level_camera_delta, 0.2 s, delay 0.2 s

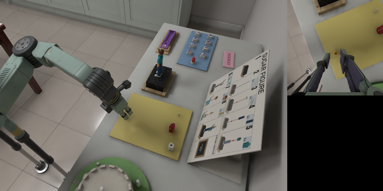R -92 688 451, 20 96 22, 71 1 -70, 29. Base. Camera 758, -1 79 61, 100 2 0

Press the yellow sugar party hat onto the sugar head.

R500502500500500500500 B500500500
